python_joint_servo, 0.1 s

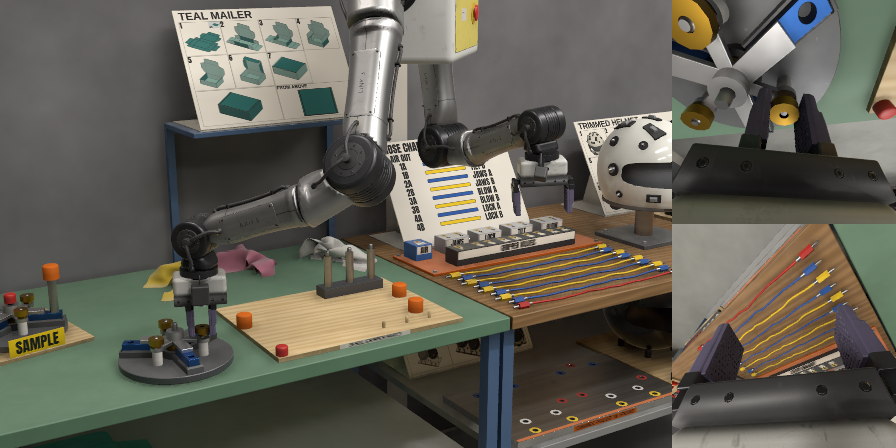R joints -3 -2 -139 106 3 -110 35, -253 0 221, -4 -4 -100, 96 26 -5, 94. L joints -11 35 -4 83 35 -71 -64, 314 465 71, 1 -1 -100, -89 -45 0, 26. Torso joints 604. Base. Camera -420 1914 672, 30 -92 -25, -95 -30 -2
right.servo_j([-0.060, -0.038, -2.432, 1.855, 0.053, -1.918, 0.618])
right.gripper.move(0.094)
left.servo_j([-0.190, 0.604, -0.072, 1.455, 0.618, -1.238, -1.110])
left.gripper.move(0.026)
torso.move(0.604)
base.move(0.000, 0.000, 0.000)

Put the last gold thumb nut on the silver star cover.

right.servo_j([-0.061, -0.037, -2.432, 1.854, 0.053, -1.918, 0.618])
left.servo_j([-0.180, 0.689, -0.188, 1.459, 0.681, -1.175, -1.485])
left.gripper.move(0.000)
